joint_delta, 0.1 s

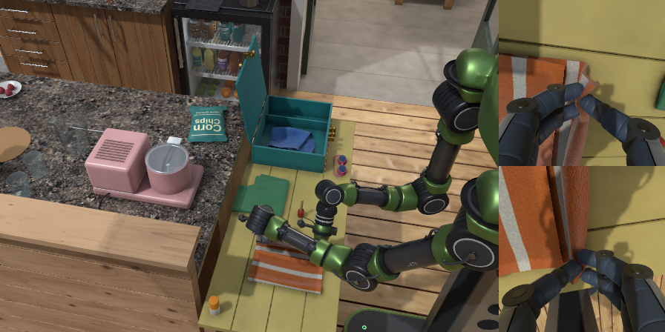R joints -17 -7 112 31 -92 114, 400 -81 75, 0 -12 -99, -4 -99 12, 0, tips 0 -9 145, 12 4 146, -12 5 147. L joints -23 28 63 44 -73 108, 596 -89 71, 0 -12 -99, 3 -99 12, 0, tips 0 6 144, 12 -7 146, -12 -7 146. Torso joints 688. Base. Camera 438 921 1472, 14 -68 -72, -98 -20 -1

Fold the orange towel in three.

R447517484459511544500t500528483i500479489m500478488 L531481518540486470500t500475485i500521489m500519490 B500500500
